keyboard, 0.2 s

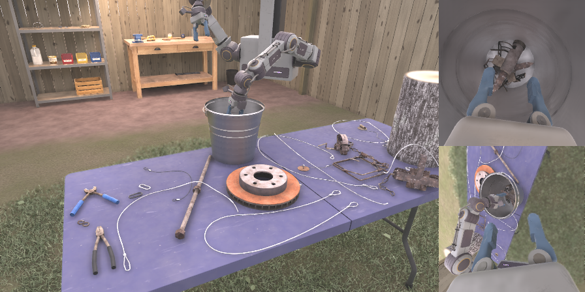R -81 129 1449, 13 88 -46, -78 38 50, 53. L 67 458 1283, -20 97 16, 88 10 47, 56. Base. Camera 639, 0 43 90, 100 0 0

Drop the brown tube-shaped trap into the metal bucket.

L> r38 s1 k2 j1 z16
